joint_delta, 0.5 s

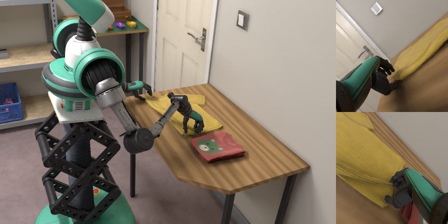R joints 24 34 -33 106 20 -71 33, 506 -162 786, -5 0 -100, 99 10 -5, 37, tips 16 20 124, 21 72 125, 4 70 125, -12 69 121, -28 70 109. L joints -10 61 -35 120 -57 -42 104, 431 236 786, 61 -1 -79, -79 9 -61, 30, tips 15 -26 123, 21 -72 125, 4 -69 125, -12 -69 122, -28 -72 110. Torso joints 261. Base. Camera -309 -1483 1799, 39 76 -51, 90 -43 5

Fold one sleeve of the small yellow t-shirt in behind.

R499504503504504498499496t500503500i500498500m500500500r500502500l501502500 L495515504511521498493506t500506501i500501500m500498500r500498500l500499499
